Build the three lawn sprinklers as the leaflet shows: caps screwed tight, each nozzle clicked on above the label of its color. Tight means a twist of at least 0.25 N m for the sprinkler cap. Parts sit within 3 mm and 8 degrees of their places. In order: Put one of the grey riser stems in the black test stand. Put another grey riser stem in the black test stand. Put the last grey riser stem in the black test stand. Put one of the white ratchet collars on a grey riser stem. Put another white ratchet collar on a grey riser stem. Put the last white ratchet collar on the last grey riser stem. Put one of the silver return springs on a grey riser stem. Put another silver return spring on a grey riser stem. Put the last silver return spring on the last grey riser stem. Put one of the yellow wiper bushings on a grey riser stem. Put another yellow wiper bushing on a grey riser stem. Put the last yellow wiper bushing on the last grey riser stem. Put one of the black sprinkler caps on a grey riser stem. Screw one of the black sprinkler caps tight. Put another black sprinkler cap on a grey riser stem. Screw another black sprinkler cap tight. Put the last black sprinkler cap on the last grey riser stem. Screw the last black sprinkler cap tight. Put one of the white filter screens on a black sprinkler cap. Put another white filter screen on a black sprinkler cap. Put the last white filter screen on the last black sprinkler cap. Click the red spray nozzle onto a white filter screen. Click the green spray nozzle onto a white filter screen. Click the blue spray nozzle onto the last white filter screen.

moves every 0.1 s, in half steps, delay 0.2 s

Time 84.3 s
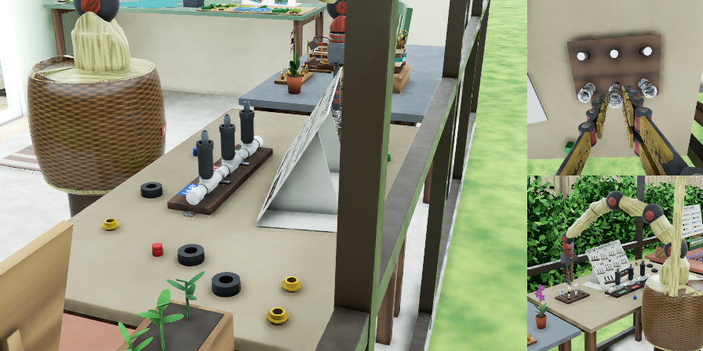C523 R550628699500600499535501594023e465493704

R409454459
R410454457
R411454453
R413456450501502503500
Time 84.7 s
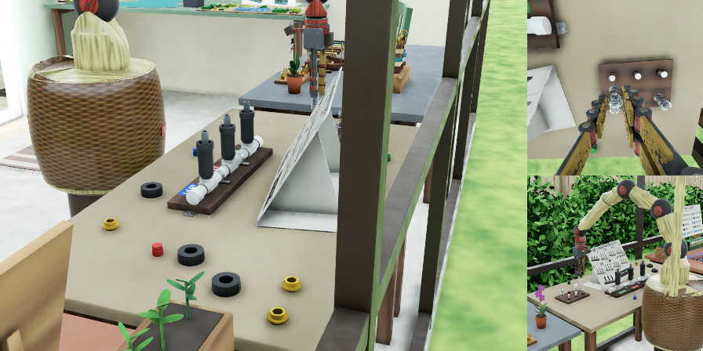C523 R532617691500600500535500594023e450478701

R415458444
R417458439
R419460435
R422460432
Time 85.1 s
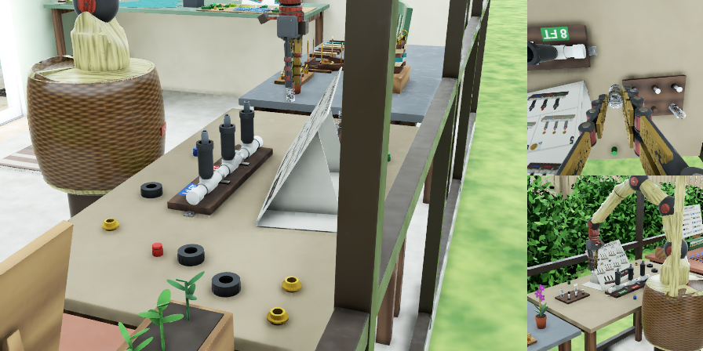C523 R514607680500600500536500593023e434468697

R424464428
R427468427
R436478436
R449488446
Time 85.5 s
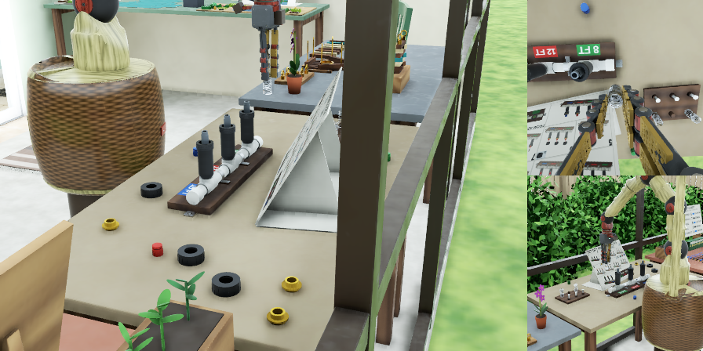C523 R497598665500600501536499593023e421462693

R466502464
R479512478
R489510489
hold
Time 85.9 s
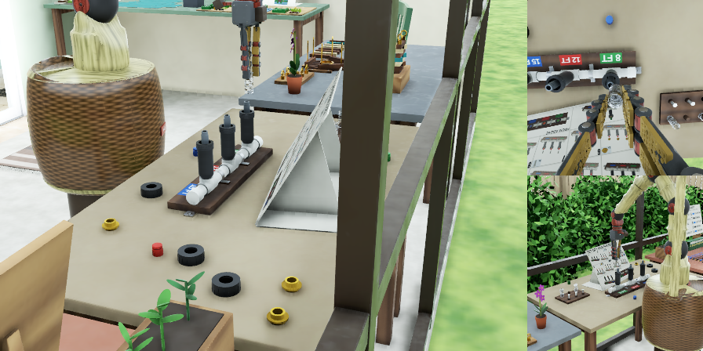C523 R488596655499600501536500593023e417461691

hold
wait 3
R497502501
R498502504
hold
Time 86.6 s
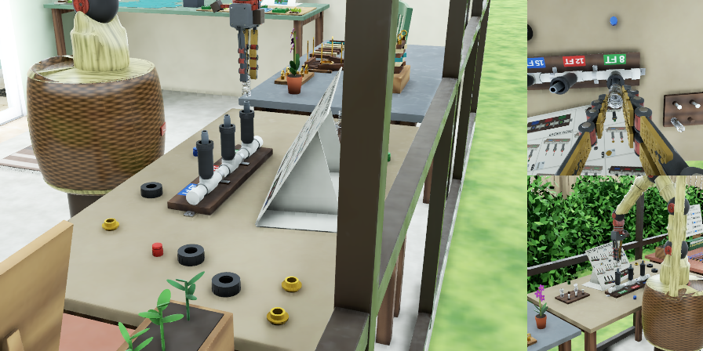C523 R487597654499600500536500593023e417461691

hold
hold
R498512499
R498524499
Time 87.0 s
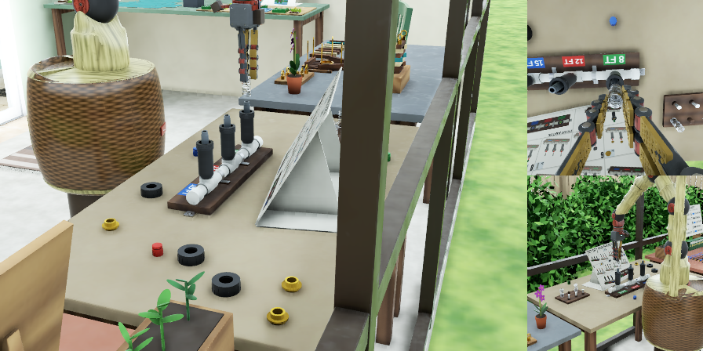C523 R488597655499600500536500593023e417461691

R498526499
R497522501
R497520501
R497522501
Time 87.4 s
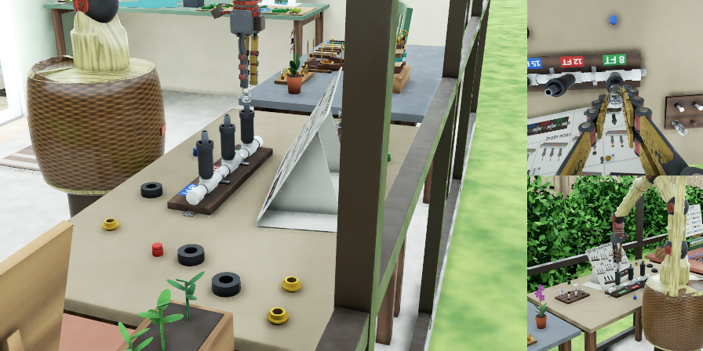C523 R487603655499600500536500593023e419463690

R500524500
R497524501
R497522501
R497522501
